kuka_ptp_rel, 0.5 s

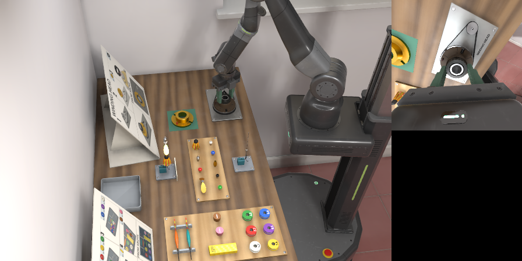R joints 15 47 109 1 25 -143, 415 -158 66, 0 0 -100, -79 -61 0, 51. Torso joints 528. Camera 466 1254 1341, 4 -69 -72, -100 -5 0

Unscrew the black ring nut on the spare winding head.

PTP_REL {A1 -0.05, A2 0.02, A3 -0.20, A4 0.22, A5 0.38, A6 -20.13}
GRIP(61.5)
